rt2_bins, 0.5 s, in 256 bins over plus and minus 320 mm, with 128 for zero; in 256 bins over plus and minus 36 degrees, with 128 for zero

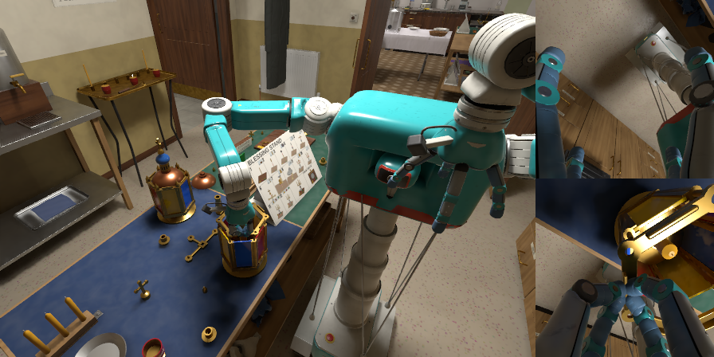R 388 -351 1027, -8 -2 -100, -97 21 7, 2, tips 0 -6 121, 9 0 122, 0 9 122, -7 0 123. L 414 67 1358, 0 0 -100, 0 -100 0, 126, tips 0 73 123, 73 0 123, 0 -73 123, -73 0 123. Base. Camera 839 -11 1645, -70 -39 -60, -49 87 -1

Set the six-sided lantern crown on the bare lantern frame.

0 128 126 124 129 130 126 255 128 128 128 128 128 128 128 128 128 128 128 128 128 128 128 128 128 128 0 128 128 128 128 128 128 128 128 128 128 128 128 128 128 128
